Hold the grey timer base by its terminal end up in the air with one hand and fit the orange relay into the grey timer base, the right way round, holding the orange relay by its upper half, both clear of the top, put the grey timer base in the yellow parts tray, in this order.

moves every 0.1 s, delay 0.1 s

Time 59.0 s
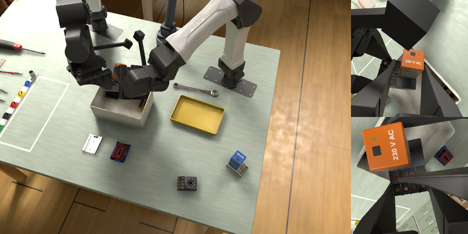C561 R449689384511593464557464426055 L462684389434563541575555536048

R505496500499489505500 L530494444500483500500
R508493500499482507500 L532497440500479500500
R510491501499477510500 L533499440500477500500
R512492501499472512500 L536500442500476500500
R513494501499469513500 L541500443500477500500
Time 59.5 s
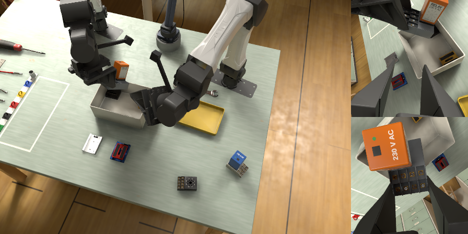C561 R452687385509593465577471443055 L475683364425563520561555556048

R513497501499466514500 L546502446500476500500
R513499501499466514500 L548503451500476500500
R513500500500465514500 L551504456501476500500
R514500499500465514500 L555505460500477500500
R514500498500465515500 L560505464500476500500
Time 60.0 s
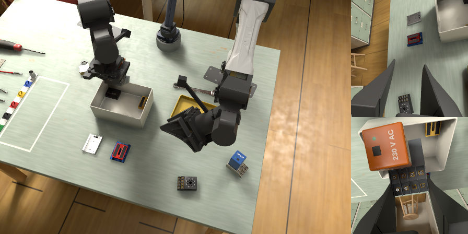C561 R458686385505595468600494499055 L500684339423563487532555577048

R513500497499465515500 L564503467500476500500
R512502497500465515500 L565501472501476500500
R513503497500465515500 L567501476500476500500
R514504496500465515500 L569501482500476500500
R515505495500465515500 L572502486500476500500
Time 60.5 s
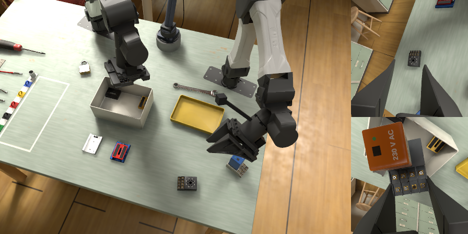C561 R465687383501595469586515548055 L528685327433563461503556583048

R517505494500464515500 L570502491500476500500
R518504494499464515500 L564503496500478501500
R519503494497464515500 L554503500500481501500
R520504493495465514500 L542503501500485500500
R523505492494465514500 L527502501500490500500
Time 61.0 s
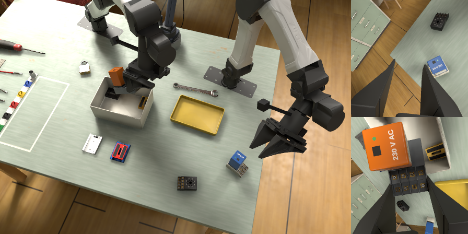C561 R474690381498594467540531586055 L558686324451563440474555579048

R527503491493464513500 L514501501
R528503492493465514500
R528502494494466515500 L501500500
R526502496498468518500
R525501496502469521500
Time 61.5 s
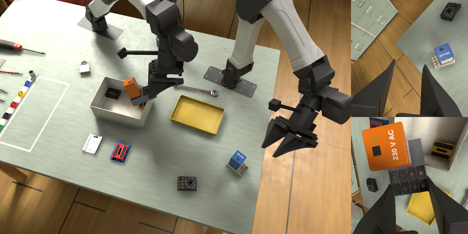C561 R487693379500591459481540590055 L563687324455563437469555577048

R526504498503469523500
R529507501502468521500
R532510503500467519500
R536515504498466517500
R534520505498468516500
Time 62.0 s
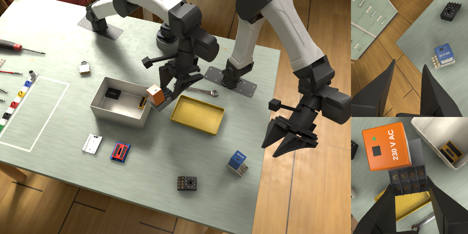C561 R502697380493592461428522566055 L563687324455563437469555577048

R529523505501473516500
R524522505502477516500
R519522504502481515500
R513516502501487511500
R506507499499493506500
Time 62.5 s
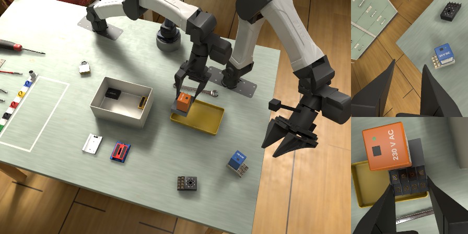C561 R514709384487591461405500532055 L563687324455563437469555577048

hold
hold
hold
R505503498501500496500
R510510499504500493500
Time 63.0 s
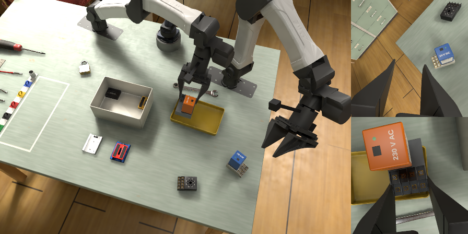C561 R515711384486591462404497528055 L563687324455563437469555577048

R511516500504500493500
R507518499502500495500
R503516498
R501510497
R500506497
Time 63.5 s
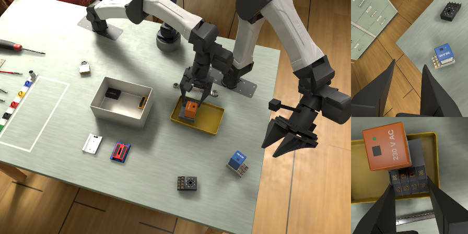C561 R519720385495595468404504528055 L563687324455563437469555577048

R499505497498500500514
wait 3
R500499499
hold
hold
R499487500
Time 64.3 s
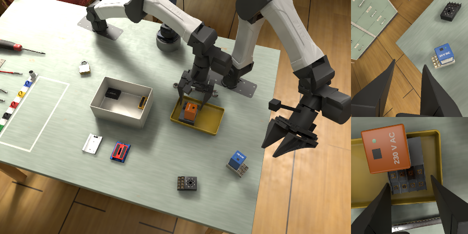C561 R519722384495594467404504528069 L563687324455563437469555577048

R498475501
R494466503
R488463507
R481464510
R475467511
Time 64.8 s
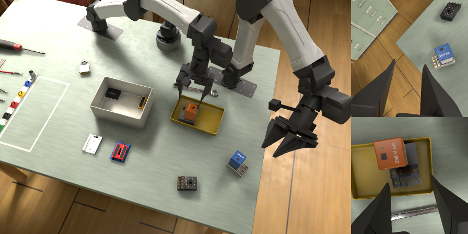C561 R516710386495594467404504528069 L563687324455563437469555577048

R470471513
R467474514
R470479512
R476486510
R485492506
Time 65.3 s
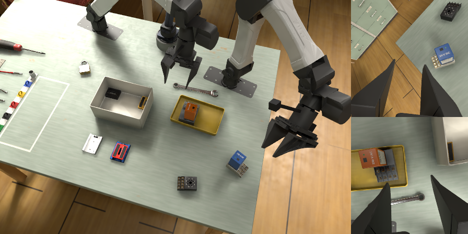C561 R502698392494594467404504528069 L563687324455563437469555577048

hold
hold
hold
hold
hold
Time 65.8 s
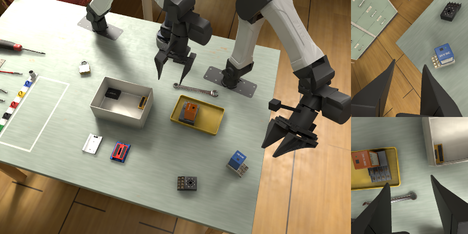C561 R500696393494594467404504528069 L563687324455563437469555577048

hold
hold
hold
hold
hold
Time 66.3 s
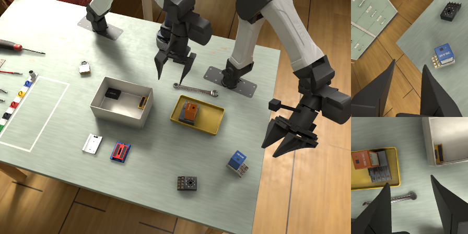C561 R500696393494594467404504528069 L563687324455563437469555577048

done
